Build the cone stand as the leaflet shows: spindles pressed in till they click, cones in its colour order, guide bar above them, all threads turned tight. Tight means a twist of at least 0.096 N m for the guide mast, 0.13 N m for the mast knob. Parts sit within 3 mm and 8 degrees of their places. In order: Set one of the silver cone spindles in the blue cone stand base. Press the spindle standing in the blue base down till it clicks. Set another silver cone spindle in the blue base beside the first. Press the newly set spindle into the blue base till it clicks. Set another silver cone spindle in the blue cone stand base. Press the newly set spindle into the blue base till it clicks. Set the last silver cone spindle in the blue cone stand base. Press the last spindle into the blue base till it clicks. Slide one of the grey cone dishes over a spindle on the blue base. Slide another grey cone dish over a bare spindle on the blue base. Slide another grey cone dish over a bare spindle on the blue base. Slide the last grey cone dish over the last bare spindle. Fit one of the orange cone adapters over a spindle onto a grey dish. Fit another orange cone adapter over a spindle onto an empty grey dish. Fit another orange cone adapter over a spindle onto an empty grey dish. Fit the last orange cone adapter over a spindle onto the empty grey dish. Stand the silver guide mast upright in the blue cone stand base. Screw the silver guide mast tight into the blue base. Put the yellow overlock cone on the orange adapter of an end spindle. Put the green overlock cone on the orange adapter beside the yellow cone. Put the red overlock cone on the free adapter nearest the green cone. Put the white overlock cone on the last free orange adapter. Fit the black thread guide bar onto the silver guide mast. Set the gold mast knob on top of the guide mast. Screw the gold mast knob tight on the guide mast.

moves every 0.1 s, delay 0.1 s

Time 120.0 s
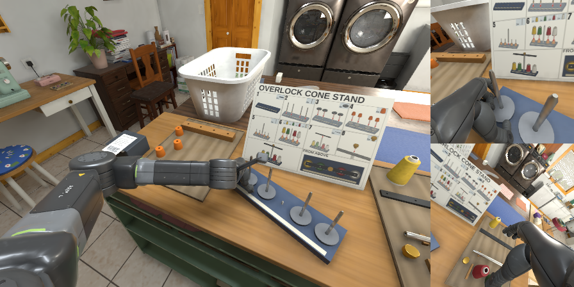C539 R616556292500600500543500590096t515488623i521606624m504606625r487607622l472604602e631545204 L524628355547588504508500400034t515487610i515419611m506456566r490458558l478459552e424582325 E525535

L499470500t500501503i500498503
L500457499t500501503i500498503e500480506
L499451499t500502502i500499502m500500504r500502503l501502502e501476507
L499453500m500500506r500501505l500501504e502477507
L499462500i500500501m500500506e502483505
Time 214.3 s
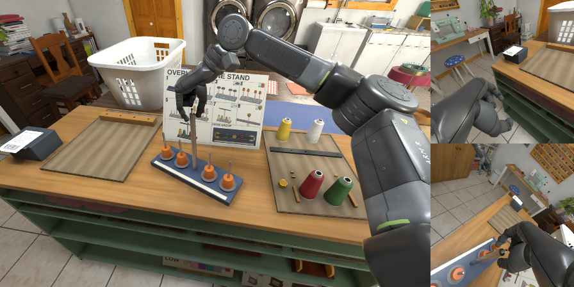C541 R486570360500600500400500497004t502533625i528559626m507544572r490541564l478540558e574543326 L369601292529588537579500438026t515481624i515425626m507457574r490459566l479461560e371555179 E478536

Rt507509499i495491498
Rt508506499i496494498
Ri497496499
Rt508505499i497496498
Rt508505499i496496498
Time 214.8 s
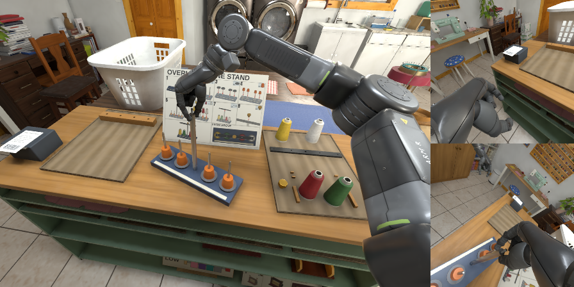C541 R486570360500600500400500497000t505536625i524554626m507544572r490541564l478540558e574543326 L369601292529588537579500438026t515481624i515425626m507457574r490459566l479461560e371555179 E478536

Rt509505499i496496498
Rt510506498i496495498
Rt509507498i496494498
Rt508508497i496494497
Rt508509497
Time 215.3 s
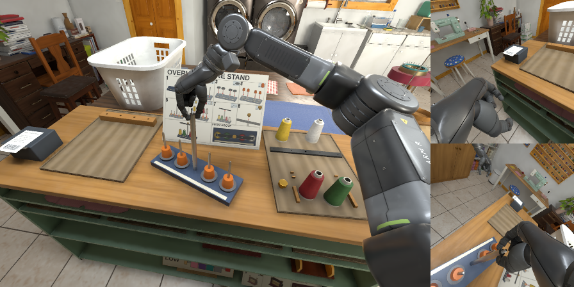C541 R485570360500600500400500497004t511532625i518558626m507544572r490541564l478540558e574543326 L369601292529588537579500438026t515481624i515425626m507457574r490459566l479461560e371555179 E478536

Rt504501500i498501500
Rt502498500i499503500
Rt501496500i499505500
Rt499497500i501504500
Rt494499500i506501500
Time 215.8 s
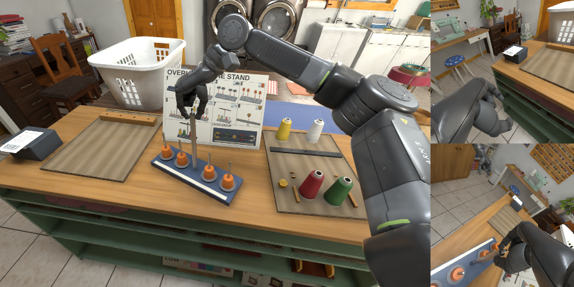C541 R485570360500600500400500497009t516529625i515562626m507544572r490541564l478540558e574543326 L369601292529588537579500438026t515481624i515425626m507457574r490459566l479461560e371555180 E478536

Rt489503500i511497500
Rt488506500i511494500
Rt493507500i506494500
Rt500508499i500493499
Rt506509499i496491498
